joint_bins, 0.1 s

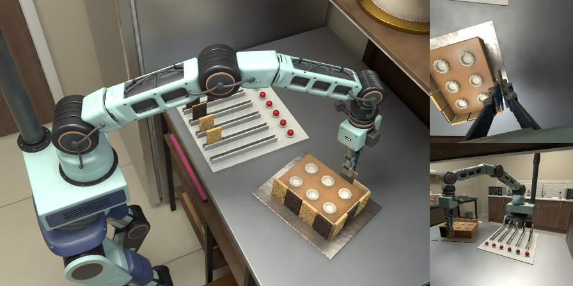R joints 19 62 -4 45 0 69 -129, 677 -258 94, 4 -8 -100, 95 32 1, 7. Torso joints 386. Base. Camera 6 -821 1140, 27 58 -77, 91 -42 1

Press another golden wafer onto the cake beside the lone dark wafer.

128 128 128 128 128 128 128 15 128 128 128 128
